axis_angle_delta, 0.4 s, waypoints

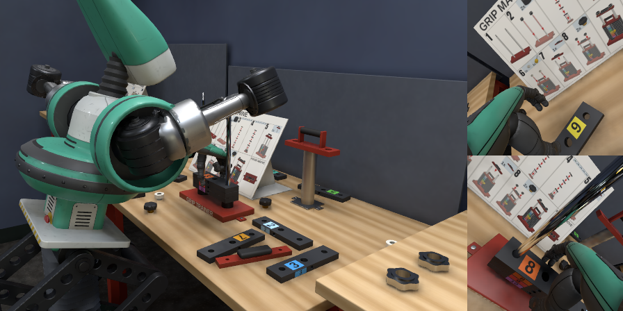R 435 72 89, 5 -7 -100, 100 5 4, 65, tips 15 7 124, 23 86 125, 6 87 125, -10 40 66, -21 39 60. L 461 423 92, 0 0 -100, -100 -1 0, 64, tips 15 -7 124, 24 -86 125, 6 -87 125, -10 -40 66, -21 -39 59. Base. Camera -218 -937 483, 57 78 -25, 81 -58 2

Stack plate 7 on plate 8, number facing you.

right position: -1.2 0.9 2.9; gripper: 6.5; thumb: 0.0 -0.1 0.0; index: 0.0 0.0 0.0; middle: 0.0 0.0 0.0; ring: 0.0 0.0 0.0; little: 0.0 0.0 0.0
left position: 0.0 0.0 0.0; gripper: 6.4; thumb: 0.0 0.1 0.0; index: 0.0 0.0 0.0; ring: 0.0 0.0 0.0; little: 0.0 0.0 0.0
base: 0.0 0.0 0.0
